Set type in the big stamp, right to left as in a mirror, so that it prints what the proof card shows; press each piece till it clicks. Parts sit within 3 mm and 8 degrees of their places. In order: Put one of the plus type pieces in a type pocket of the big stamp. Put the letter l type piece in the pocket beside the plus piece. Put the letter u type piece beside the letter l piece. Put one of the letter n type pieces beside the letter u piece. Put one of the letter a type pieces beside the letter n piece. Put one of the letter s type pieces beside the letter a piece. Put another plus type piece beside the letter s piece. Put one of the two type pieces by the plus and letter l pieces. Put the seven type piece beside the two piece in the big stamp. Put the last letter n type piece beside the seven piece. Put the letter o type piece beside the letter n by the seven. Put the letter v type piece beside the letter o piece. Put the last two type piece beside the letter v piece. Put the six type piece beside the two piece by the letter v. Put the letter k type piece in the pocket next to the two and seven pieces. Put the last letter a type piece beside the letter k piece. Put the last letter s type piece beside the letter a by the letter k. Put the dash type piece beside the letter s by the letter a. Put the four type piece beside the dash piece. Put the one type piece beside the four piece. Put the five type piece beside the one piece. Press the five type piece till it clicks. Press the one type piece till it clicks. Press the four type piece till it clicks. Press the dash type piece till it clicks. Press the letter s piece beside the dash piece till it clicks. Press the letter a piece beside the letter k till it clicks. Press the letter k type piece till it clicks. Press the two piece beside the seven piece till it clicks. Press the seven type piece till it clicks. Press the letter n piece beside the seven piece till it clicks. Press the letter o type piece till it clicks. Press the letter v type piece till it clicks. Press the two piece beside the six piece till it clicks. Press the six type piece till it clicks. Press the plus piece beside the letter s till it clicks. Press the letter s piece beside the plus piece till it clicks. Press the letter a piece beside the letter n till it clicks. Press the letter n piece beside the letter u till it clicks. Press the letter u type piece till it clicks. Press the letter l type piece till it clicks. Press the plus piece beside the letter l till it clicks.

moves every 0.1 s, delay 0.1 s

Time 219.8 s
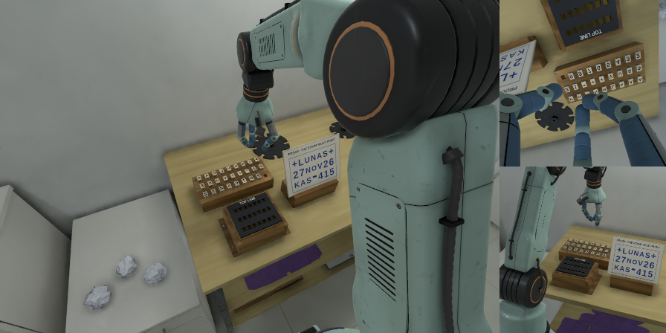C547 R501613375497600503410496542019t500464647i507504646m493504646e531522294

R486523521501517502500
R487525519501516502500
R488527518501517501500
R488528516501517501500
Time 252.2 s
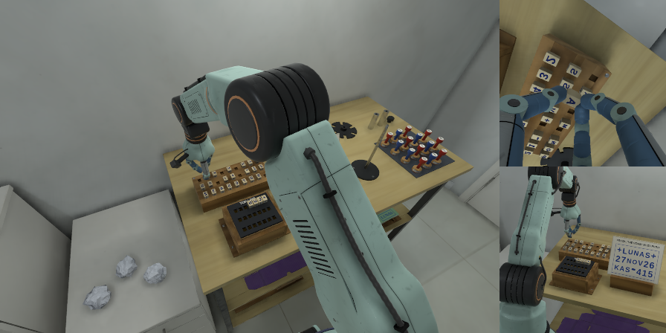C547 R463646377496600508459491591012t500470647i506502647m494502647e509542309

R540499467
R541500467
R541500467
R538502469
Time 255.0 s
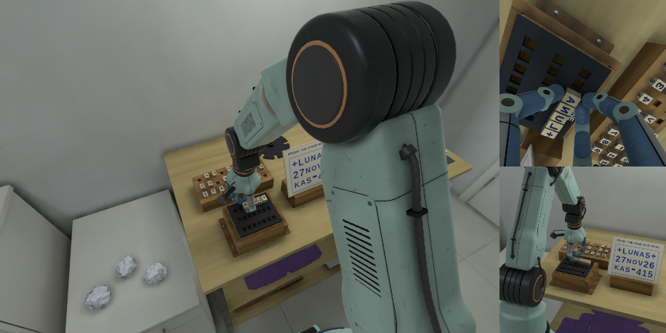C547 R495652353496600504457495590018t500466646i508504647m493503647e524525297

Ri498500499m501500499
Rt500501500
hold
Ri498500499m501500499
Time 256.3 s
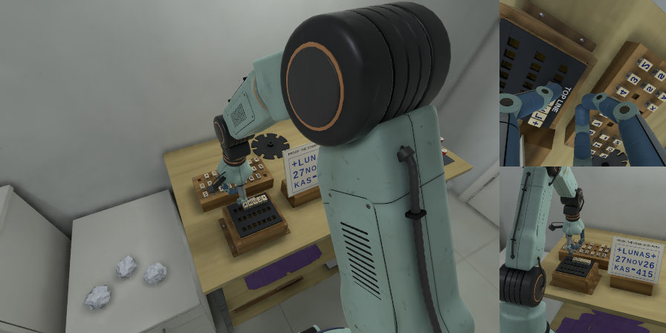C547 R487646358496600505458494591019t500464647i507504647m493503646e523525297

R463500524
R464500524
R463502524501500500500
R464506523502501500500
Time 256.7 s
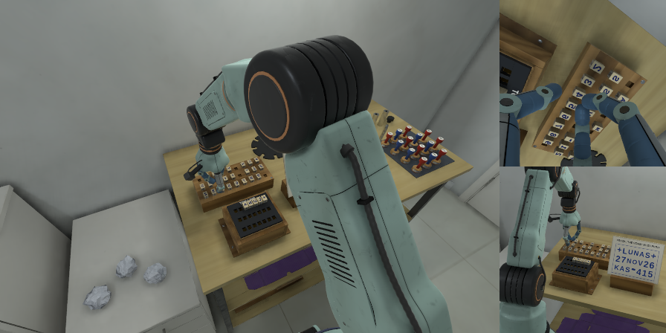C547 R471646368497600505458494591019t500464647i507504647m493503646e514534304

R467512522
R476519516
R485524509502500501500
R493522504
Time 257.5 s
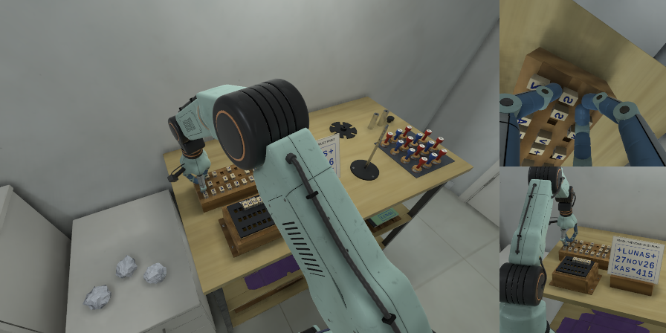C547 R457659377497600508459491591019t500464647i507504647m493503646e503550313

hold
R500500500
hold
Rt500504500i497498500m503499500
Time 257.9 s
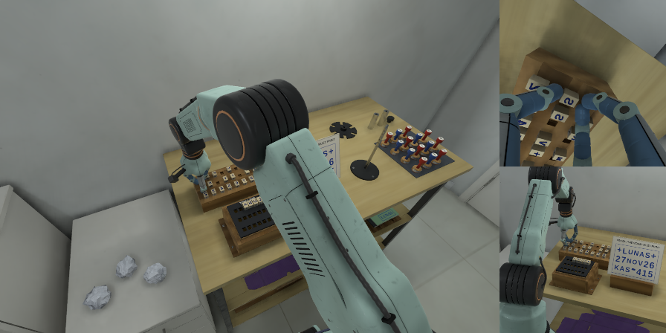C547 R457660377496600508459491591018t500465646i507504647m493503646e503550313

R501500499
R502500498t500505500
R502500499t500505500i497499499
Rt500501500i496499498m503499498
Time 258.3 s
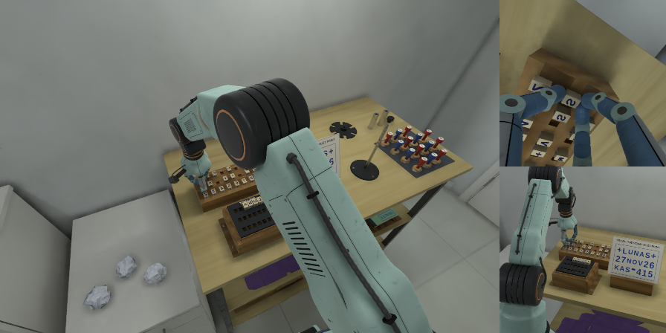C547 R457660376496600508459491591014t500469647i507503648m493503647e504550313

R500500500499500500500t500503499i492496496m507496496
Rt500507497i488494492m511494493
R500498500t500508497i486493491m513493492
R501495500t500508497
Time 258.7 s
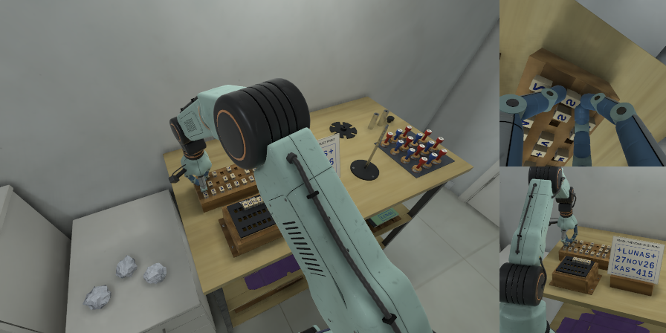C547 R457660376496600507459492591012t500470646i505502647m494502647e504550313

R501490500
R501485499
R504478496
R510473492
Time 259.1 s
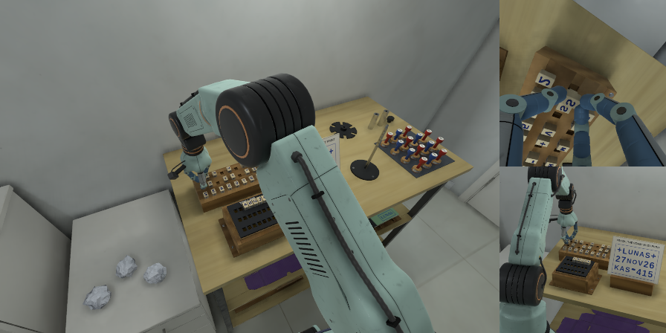C547 R458654376496600508459492591012t500470646i505502647m494502647e505548312

R519476485
R527483479
R530491476
R531497476
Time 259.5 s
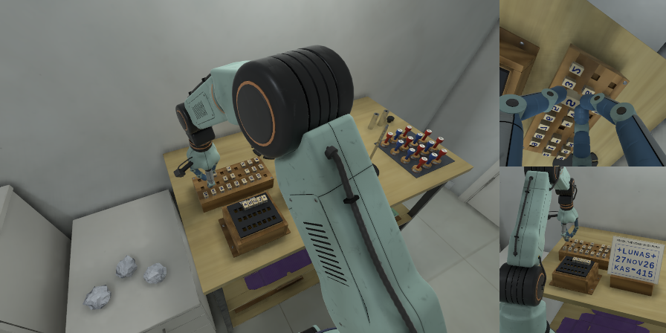C547 R467645369496600508459491591012t500470646i505502647m494502647e511537305

R531500476
R531500476
R532500475
R531502476499500499500
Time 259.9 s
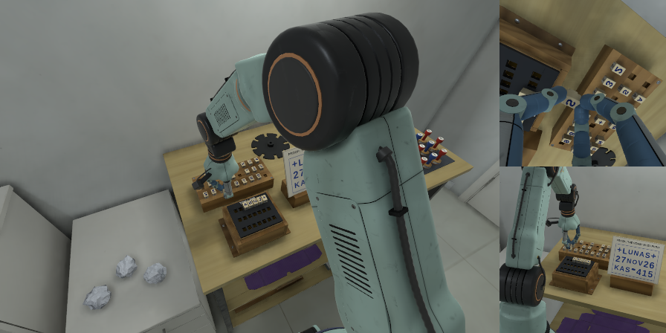C547 R481645358496600508459491591012t500470646i505502647m494502647e519528298

R524507481
R516511488499500500500
R508510494
R502507498
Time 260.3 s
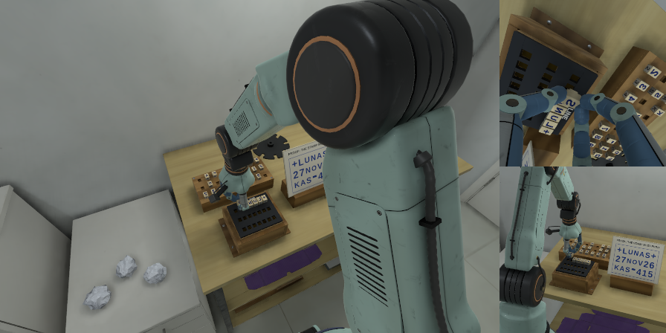C547 R491649351496600507459492591012t500470646i505502647m494502647e524523294

hold
R500501500
R500500500
hold
R499500500500500499500
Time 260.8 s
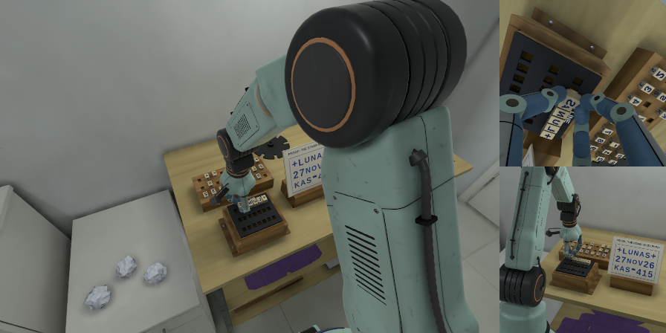C547 R491650351496600507459492591012t500470646i505502647m494502647e524524294

R499502500501498496500
R498504500501496493500
R498504500501497494500
R499504499
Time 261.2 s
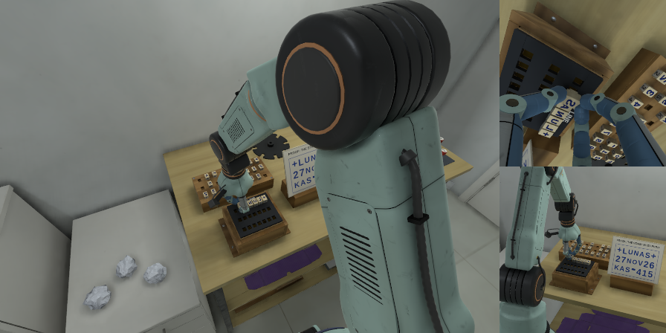C547 R491651351503600508455494589012t500470646i505502647m494502647e522525295

R500503499
R501503500
hold
hold
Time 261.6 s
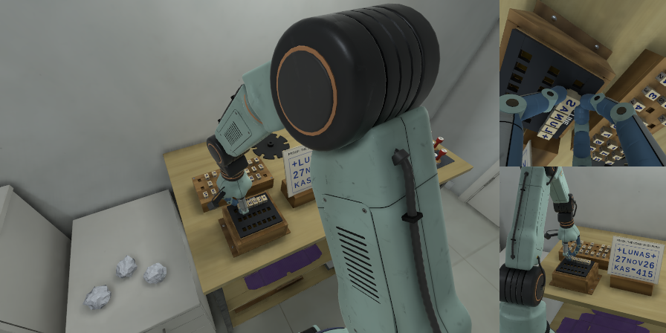C547 R491652351504600508455494589012t500470646i505502647m494502647e521526296

hold
Rt500498500i502502500m500501499
Rt500496500
Rt500495500i501501500m501501499
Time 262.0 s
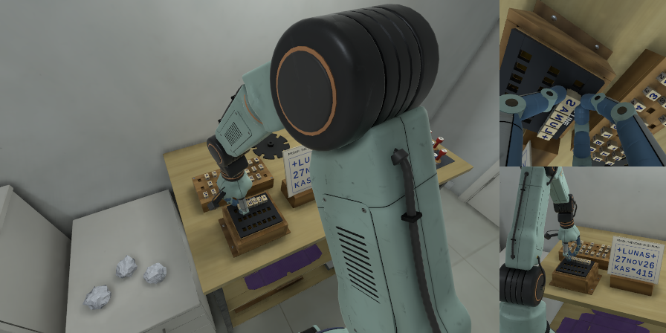C547 R491652351504600508455494589016t500468646i507503647m493503646e521526296

Rt500497500i499500499
Rt500499500i498500498
hold
Rt500499501i498500499
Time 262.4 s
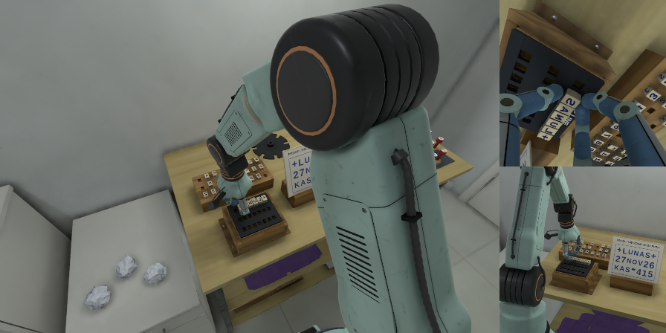C547 R491652350504600508455494589018t500465646i507503646m493503646e521526296

hold
hold
R500494500
R500489501
R498487507500500501500
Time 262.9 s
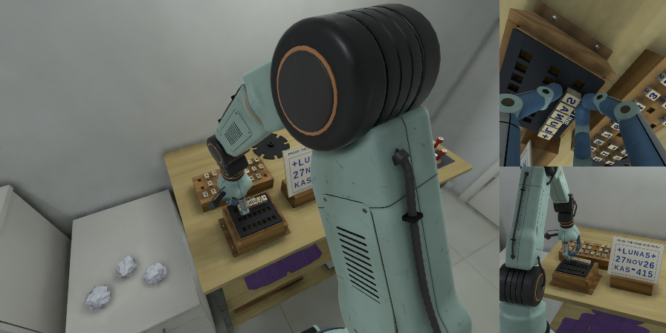C547 R491650350504600508455494589018t500464647i507503646m493503646e522525294

R497488515500500502500
R494493530500501502500
R491498543500501502500
R490500550500501502500
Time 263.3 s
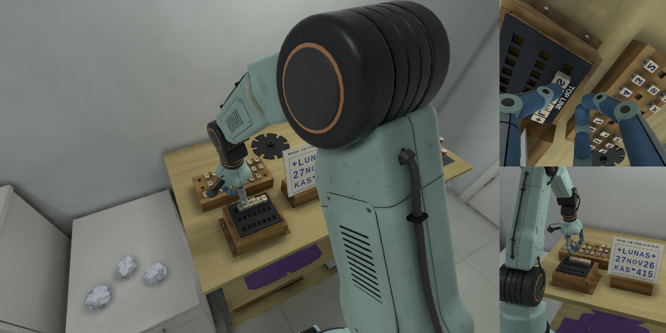C547 R489646358502600508455493589018t500464647i507503646m493503646e521526297

R490501549500501502500
R491506548500501502500
R491512544501501502500
R494520532501501502500
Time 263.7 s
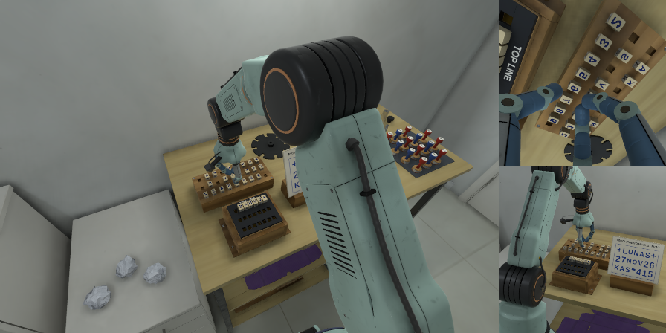C547 R484647379499600507457493590018t500464647i507503646m493503646e518537310

R496524519501501502500
R498522508
R500517502
R500511500
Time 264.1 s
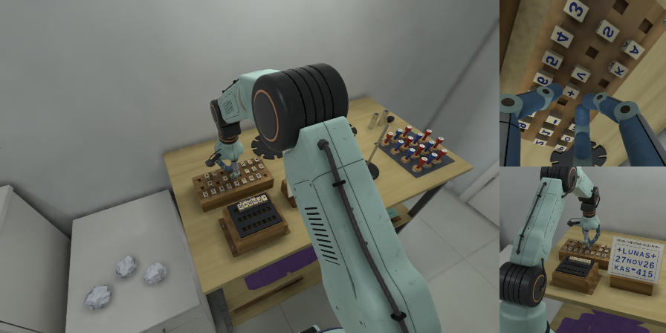C547 R482657389497600507458492590018t500464647i507503646m493503646e516547318

R500507500
hold
hold
Rt500499499
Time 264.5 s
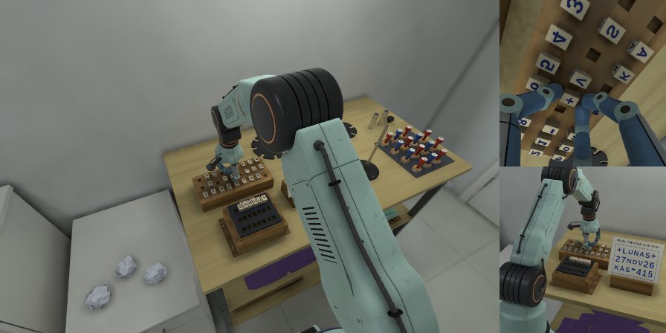C547 R482660389497600508458491590018t500465647i507503646m493503646e515549319

hold
Rt500499499
hold
hold
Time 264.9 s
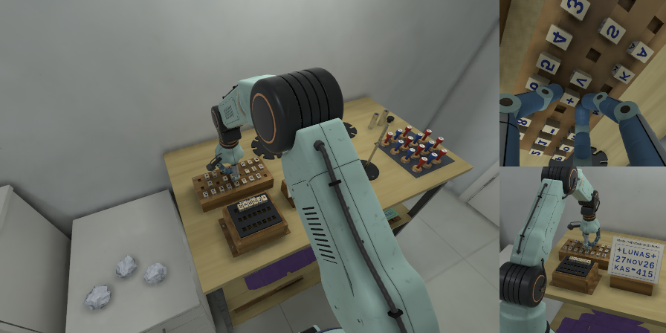C547 R482660389497600508458491590018t500465646i507503646m493503646e515549319

R501500499t500503501i497499500m503499500
R501500497
R501500498t500503501
Rt500504501i497499500
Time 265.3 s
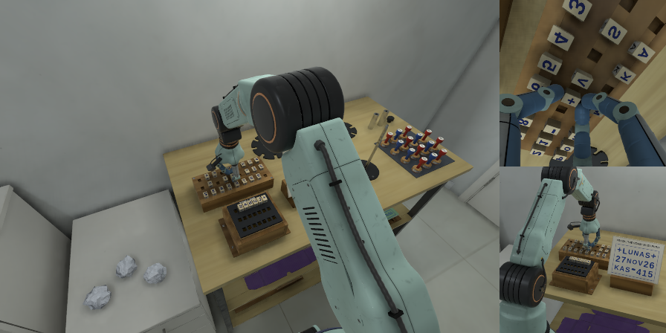C547 R483660388497600508458491590016t500468646i507503647m493503647e516548318

Rt500505500
R500500500t500501499i497499498m503499498
R500498500t500504498i493496495m508496496
R500495500t500507497i489494493m512494493
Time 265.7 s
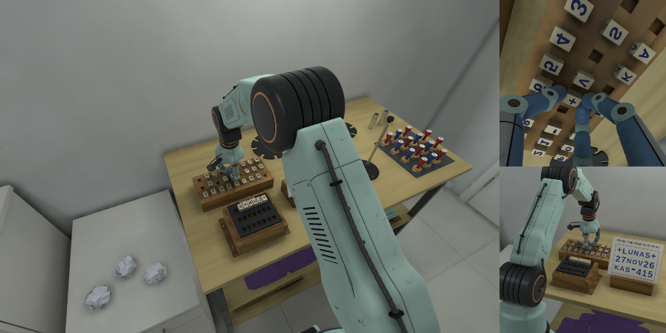C547 R483660388497600508458491590014t500470647i506503648m493503647e516548318

R500490500t500509497i487493492m513493492
R500485498
R501478493
R502473486
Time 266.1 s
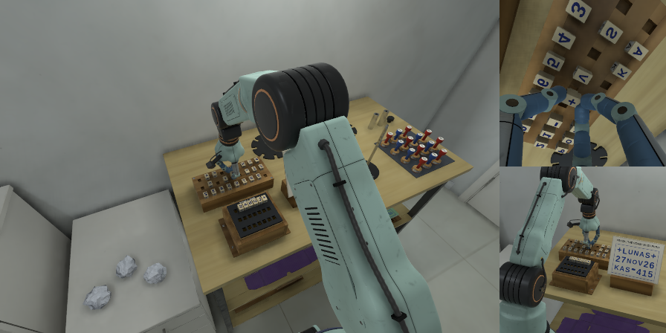C547 R483654387497600508458491590012t500470646i506502647m494502647e517544315

R503477473499501500500
R504483460
R505491452
R505497451
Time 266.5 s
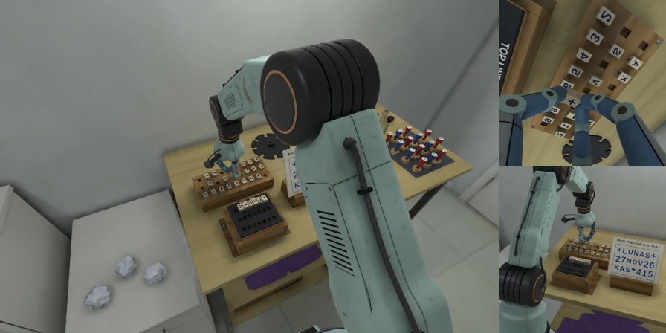C547 R484646376497600508459492591012t500470646i506502647m494502647e519535307

R505500451
R505502453
R504506463
R503511477498500500500
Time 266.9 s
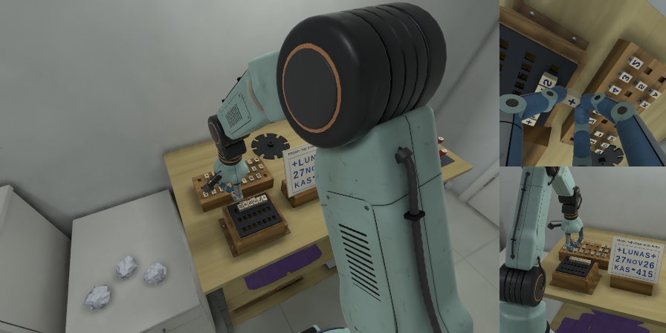C547 R487646353497600508459491591012t500470646i506502647m494502647e523524293

R501510490
R500507498
R500504500
hold
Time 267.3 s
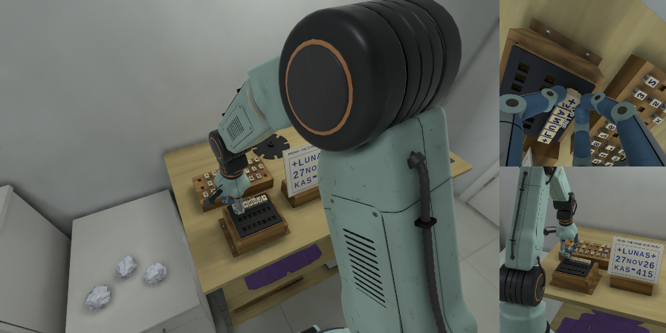C547 R487649349497600506459493591012t500470646i506502647m494502647e522524294

hold
hold
R500502501500500499500
R500504501500499498500
R500504501
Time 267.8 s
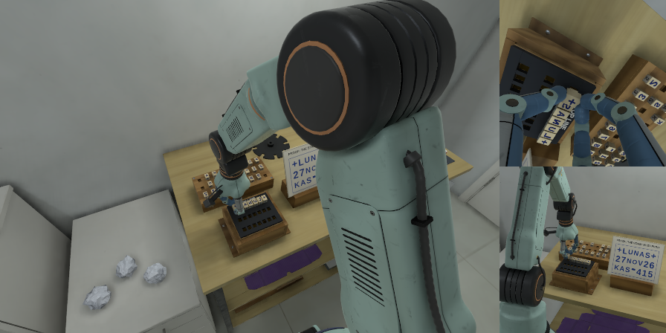C547 R487650349498600506459493591012t500470646i506502647m494502647e521525295

R500503500
R501503500
R500503500
R500502500
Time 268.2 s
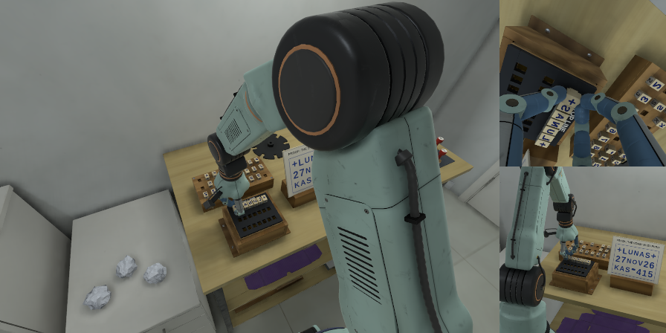C547 R488652349498600506458494591012t500470646i506502647m494502647e521525295

hold
hold
Rt500497500i500501500m499502500
Rt500496500
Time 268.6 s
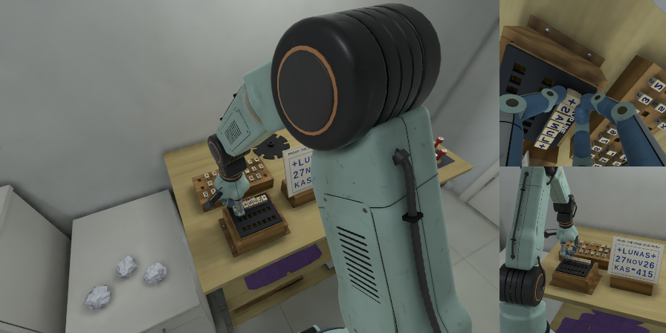C547 R488652349498600506458494591012t500470646i506502647m494502647e521525295

Rt500495500m500501499
Rt500498500m502500499
Ri499500499
Rm502500499
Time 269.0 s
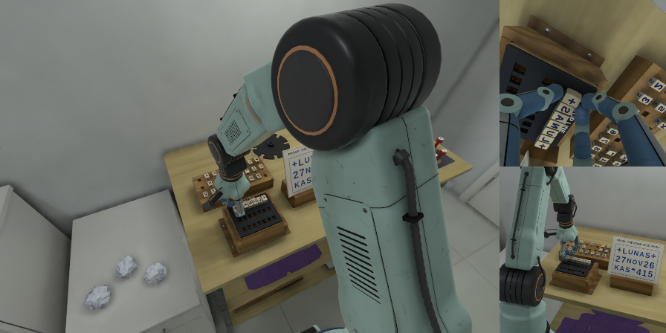C547 R488652349498600506458494591018t500466646i507503647m493504647e521525295

Rt500499501
Ri498500499
hold
hold
R500494500
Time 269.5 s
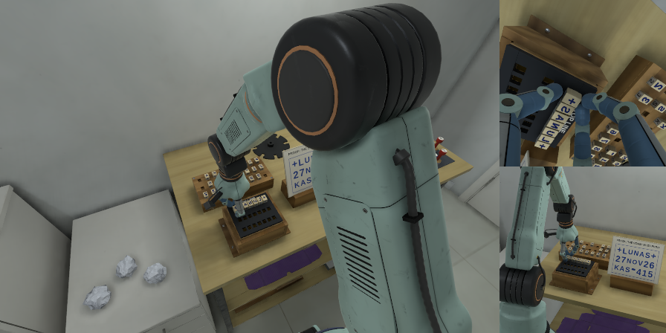C547 R488652349498600506458494591018t500465647i507503647m493504646e521525295

R501489501
R503487506
R506489514
R510493527
